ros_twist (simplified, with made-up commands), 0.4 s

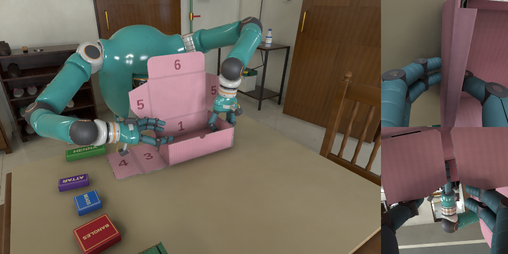R 573 -98 95, -4 97 -25, -99 -1 11, 56, tips 0 -37 146, 12 36 147, -12 36 147. L 557 119 37, -10 -8 -99, 2 -100 8, 4, tips 0 11 142, 12 -10 144, -12 -10 145. Base. Camera 1234 -332 475, -80 39 -46, 44 90 0

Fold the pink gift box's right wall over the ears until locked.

right_twist: {linear: {x: 0.000, y: 0.000, z: 0.000}, angular: {x: 0.00, y: 0.00, z: 0.00}}
right_gripper: {position: 0.056}
right_thumb: {thumb_x: 0.000, thumb_y: 0.002, thumb_z: -0.003}
right_index: {index_x: 0.000, index_y: 0.001, index_z: -0.003}
right_middle: {middle_x: 0.000, middle_y: 0.000, middle_z: 0.000}
left_twist: {linear: {x: 0.000, y: -0.008, z: -0.002}, angular: {x: 0.07, y: 0.00, z: 0.00}}
left_gripper: {position: 0.010}
left_thumb: {thumb_x: 0.000, thumb_y: 0.040, thumb_z: 0.013}
left_index: {index_x: 0.000, index_y: -0.043, index_z: 0.012}
left_middle: {middle_x: 0.000, middle_y: -0.046, middle_z: 0.012}
cmd_vel: {linear: {x: 0.000, y: 0.000}, angular: {z: 0.000}}
